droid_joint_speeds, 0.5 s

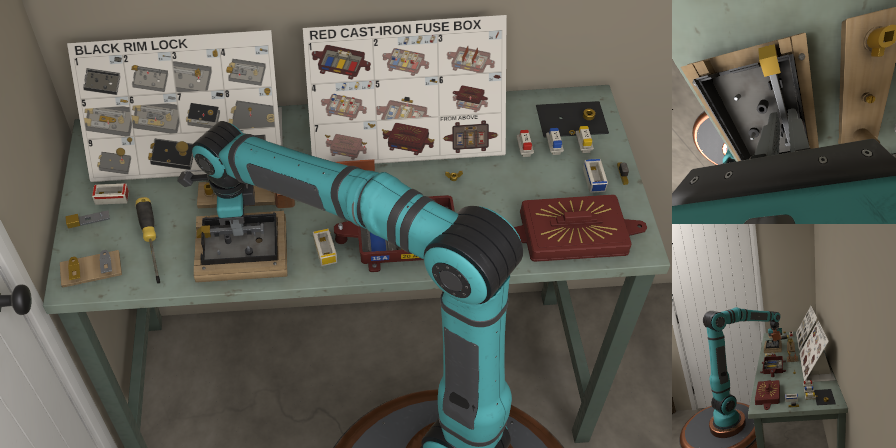R joints -70 -1 108 0 74 138, 261 536 47, 0 -2 -100, 93 36 0, 13. Camera -770 -70 1521, 58 22 -78, 31 -95 -4

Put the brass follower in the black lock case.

[0.03, 0.22, -0.40, -0.08, 0.27, 0.02, 0.88]
